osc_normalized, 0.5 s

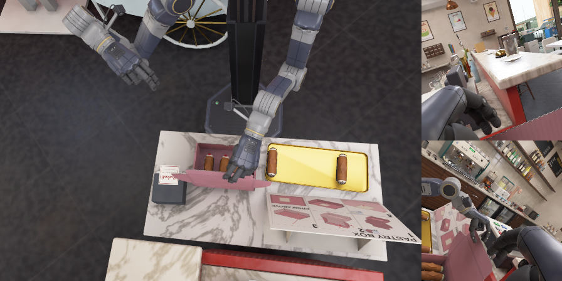R 360 -272 431, 24 35 -91, 52 74 42, 72, tips 15 3 124, 24 88 125, 6 92 125, -10 40 66, -22 39 60. L 586 -14 288, 41 -42 -81, -89 0 -46, 24, tips 15 -27 124, 24 -66 125, 6 -66 125, -10 -40 66, -22 -39 60. Base. Camera 796 39 1195, -32 -12 -94, -10 99 -10

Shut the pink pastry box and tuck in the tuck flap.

[0.000, 0.000, 0.000, 0.000, 0.000, 0.000, -0.23, -0.001, 0.015, 0.001, -0.002, 0.000, -0.001, 0.000, -0.013, 0.000, -0.001, 0.000, -0.007, 0.005, 0.006, -0.005, -0.002, 0.001, -0.030, 0.000, 0.000, 0.000, 0.78, 0.001, -0.027, 0.000, 0.000, 0.041, 0.001, 0.000, 0.051, 0.001, 0.000, 0.000, 0.000, 0.000, 0.000, 0.000, 0.000, 0.000, 0.000]
